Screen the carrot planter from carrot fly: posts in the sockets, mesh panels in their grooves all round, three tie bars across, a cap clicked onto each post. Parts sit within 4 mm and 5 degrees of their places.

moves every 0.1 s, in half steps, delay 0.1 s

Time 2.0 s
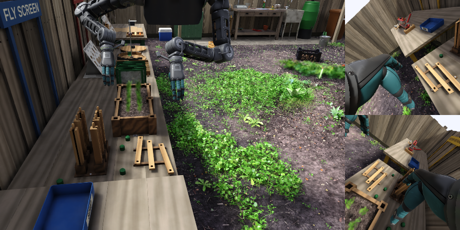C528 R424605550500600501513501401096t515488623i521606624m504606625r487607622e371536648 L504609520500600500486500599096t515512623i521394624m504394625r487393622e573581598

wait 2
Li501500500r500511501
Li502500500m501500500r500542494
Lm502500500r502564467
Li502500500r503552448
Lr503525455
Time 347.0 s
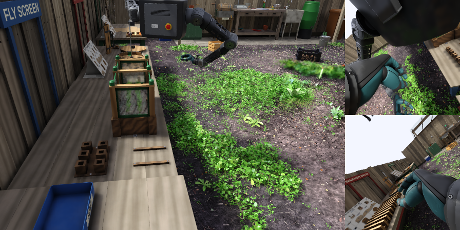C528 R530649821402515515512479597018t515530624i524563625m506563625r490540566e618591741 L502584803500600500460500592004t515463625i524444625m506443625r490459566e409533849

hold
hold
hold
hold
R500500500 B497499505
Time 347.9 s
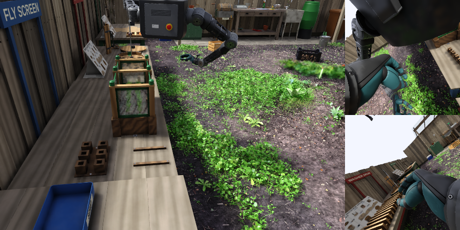C528 R527648818402515510507479597018t515530624i524563625m506563625r490540566e618591743 L500584799500600500455500589004t515463625i524444625m506443625r490459566e404533838

B466487552
B459486560
B453485568
B447486574
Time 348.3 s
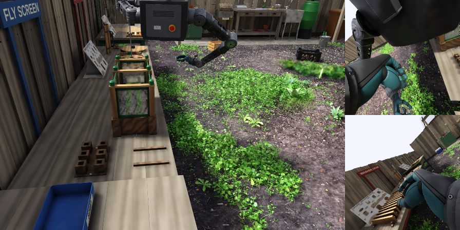C528 R515648807401515494491479597018t515530624i524563625m506563625r490540566e618591748 L492584784500600500441500581004t515463625i524444625m506443625r490459566e392533808

B442488579
B437491583
B434494586
B432498588
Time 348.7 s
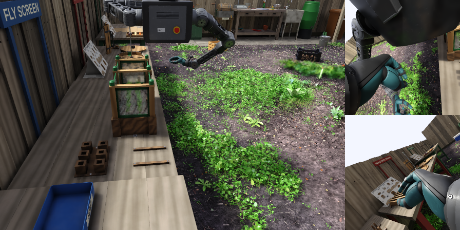C528 R499649786405515472469479593018t515530624i524563625m506563625r490540566e612591752 L481584758500600500425500566004t515463625i524444625m506443625r490459566e378533758

B431501588
B432505588
B435510586
B439514583
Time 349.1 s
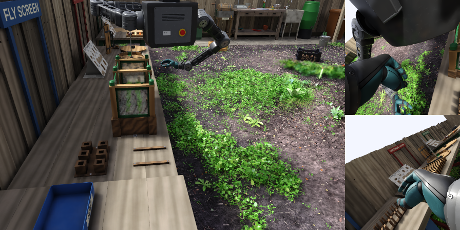C528 R481649758415515450448479582018t515530624i524563625m506563625r490540566e599591752 L471584726501600500411500545004t515463625i524444625m506443625r490459566e370533702

B443516578
B448517573
B455518567
B462518560
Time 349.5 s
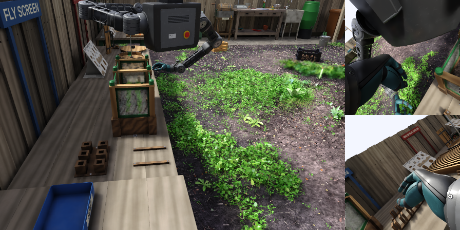C528 R466649730427515433432479570018t515530624i524563625m506563625r490540566e583591749 L463584697500600500403500526004t515463625i524444625m506443625r490459566e369533653

B468516551
B474514542
B481512533
B487509523
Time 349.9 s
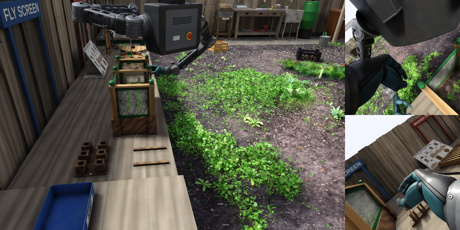C528 R458649713436515425423479561018t515530624i524563625m506563625r490540566e571591747 L459584680500600500401500514004t515463625i524444625m506443625r490459566e372533624

B493505513
hold
hold
hold
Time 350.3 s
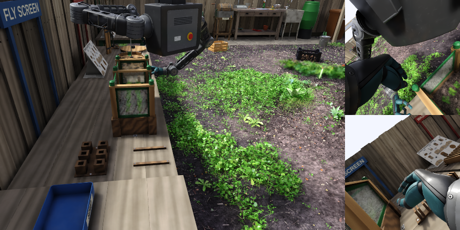C528 R456649710438515423422479559018t515530624i524563625m506563625r490540566e569591746 L458584677500600500401500511004t515463625i524444625m506443625r490459566e372533619

hold
hold
hold
hold
L499520499
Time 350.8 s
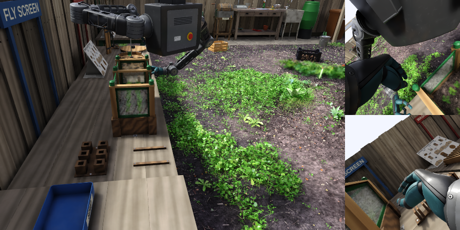C528 R456649710438515423422479559018t515530624i524563625m506563625r490540566e569591746 L458584677500600500401500511004t515463625i524444625m506443625r490459566e372533619

L497542497
L499560496
L497562497
L497558497
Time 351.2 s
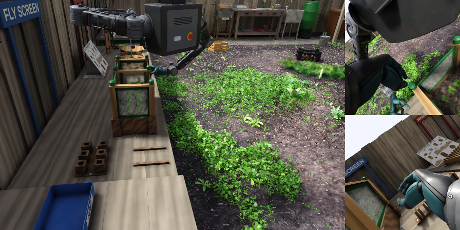C528 R456649710438515423422479559018t515530624i524563625m506563625r490540566e569591746 L457594676500600500401500512004t515463625i524444625m506443625r490459566e371537619

L497548497
L499534496
L499524496
L499520496m500499501
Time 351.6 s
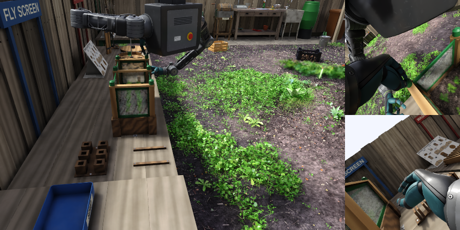C528 R456648710438515423422479559018t515530624i524563625m506563625r490540566e569591746 L457601676501600500401501511003t515463625i524444625m506446623r490459566e371540619

L497524494
L497528494m500496504
L496532493
L496532493t500498499m500495506
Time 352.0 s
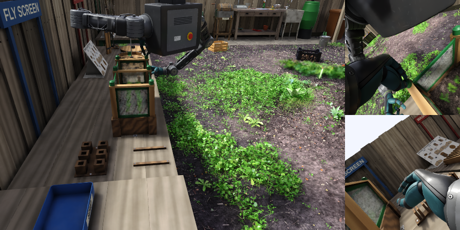C528 R456649710438515423422479559018t515530624i524563625m506563625r490540566e569591746 L457602676501600501401501511004t515465625i524444625m506447621r490459566e371541619

Lt501494499i500501500m500494504
Lt501490497i499503499m500496503r500500498
Lr500500497
Lt501492498
R508498506t500487500i500513500m500513500 L497522497t501497499i500502499m500499501r500500499
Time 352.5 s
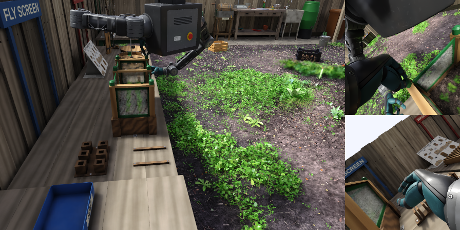C528 R456649710438515423422479559018t515530624i524563625m506563625r490540566e569591746 L457602676501600502401501511003t514463624i524443625m506445621r490459563e371541619

R520496522t500479500i500521500m500521500 L499506499t500501500i500501500m500501500r500500502
R532494536 L500484500t500503500i500498500m500499500
R537492545 L500460503t500506501i500496500m500496501
R537490545 L499434511t500512501i500488500m500488502r500500501
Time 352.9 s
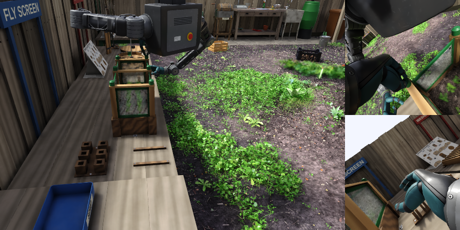C528 R460648715438515423422479559056t515512624i524582625m506583625r490540566e572587747 L457600676500600500401500512005t514464624i524442625m506445621r490459565e371540619

R536492546 L502418520t501522501i500477500m500475504
R536494546 L506418540t501522500i500477500m501475503
R537494547 L511434566m501483502r500500501
R534494544 L511452590
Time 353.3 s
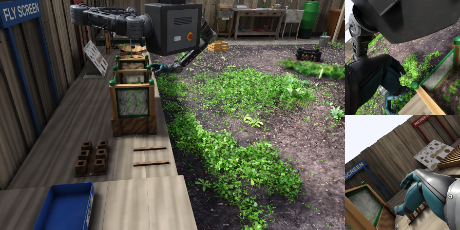C528 R468646724438515423422479559060t515509624i524584625m506584625r490540566e576581748 L458585681500600500401500511051t515486625i524419626m506420625r490459565e374533624

R530494540 L513466601
R521496527 L513474604m500499500
L514478606
R503500503 L512480594
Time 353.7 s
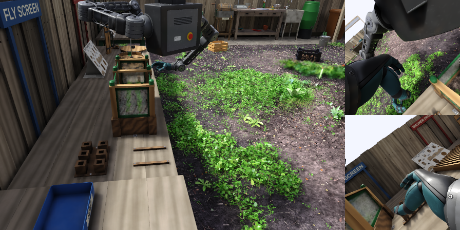C528 R473645731438515423422479559060t515509624i524584625m506584625r490540566e578578748 L460578701500600500401500512059t515490624i524416625m507416625r490459566e382531640

L510484574
L506490546
L502496520
hold
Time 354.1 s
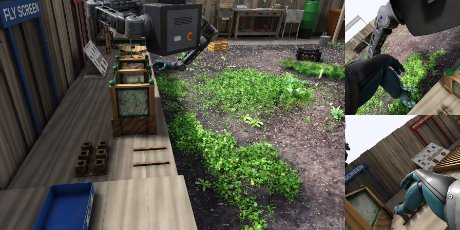C528 R473645731438515423422479559060t515509624i524584625m506584625r490540566e578578748 L462575714500600500401500512060t515490624i524416625m506416625r490459566e387531648

hold
hold
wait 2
R500502500
R501502501
